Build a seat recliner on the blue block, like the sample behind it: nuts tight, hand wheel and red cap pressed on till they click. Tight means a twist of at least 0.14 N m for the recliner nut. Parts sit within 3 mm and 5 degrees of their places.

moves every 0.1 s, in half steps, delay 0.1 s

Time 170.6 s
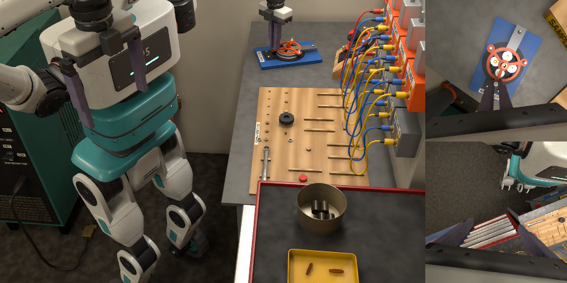C541 R444629425500600500564500577128e376591415 L545726639500600501547501412012e471649637

L501502498498522499500
hold
hold
L502502497500498500510
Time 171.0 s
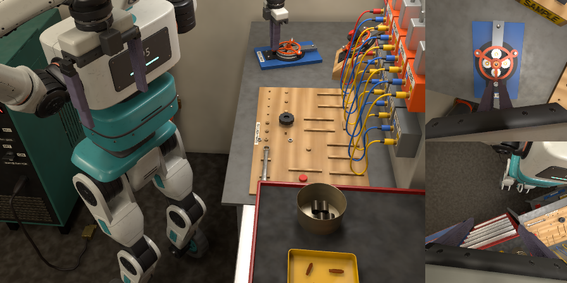C541 R444629425500600500564500577128e376591415 L545726639500600500530500405012e471649637

L502502497500498500509
hold
hold
L499500502500492500500
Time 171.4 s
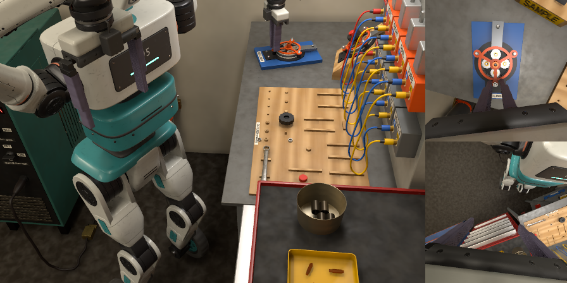C541 R444629425500600500564500577128e376591415 L546727638500600500530500405021e471649637

L498500503500452500500
L498500503500408500500e496508499
L499498502500390500500
L499500502500388500500
